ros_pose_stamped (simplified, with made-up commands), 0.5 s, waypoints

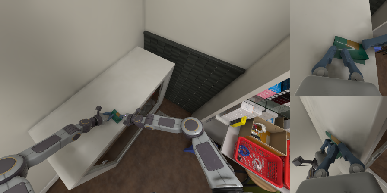R 456 135 938, 42 73 -54, -27 -47 -84, 0. L 480 217 937, 53 -56 -64, -72 -69 0, 12. Base. Head -6 60. Camera 226 -7 1602, 49 -5 -87, -10 -99 0
right_pose: {position: {x: 0.4556, y: 0.1353, z: 0.9383}, orientation: {x: -0.849, y: 0.225, z: -0.123, w: 0.461}}
right_gripper: {position: 0.0000}
left_pose: {position: {x: 0.4803, y: 0.2167, z: 0.9366}, orientation: {x: 0.833, y: -0.353, z: 0.391, w: 0.168}}
left_gripper: {position: 0.0118}
base: {forward: 0.0000, left: 0.0000, turn_left: 0.000}
head: {pan: -0.101, tilt: 1.052}

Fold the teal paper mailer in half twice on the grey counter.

right_pose: {position: {x: 0.4556, y: 0.1347, z: 0.9364}, orientation: {x: -0.850, y: 0.226, z: -0.123, w: 0.460}}
left_pose: {position: {x: 0.4730, y: 0.2105, z: 0.9651}, orientation: {x: 0.844, y: -0.359, z: 0.367, w: 0.156}}
left_gripper: {position: 0.0119}
base: {forward: 0.0001, left: 0.0002, turn_left: 0.000}
head: {pan: -0.103, tilt: 1.052}
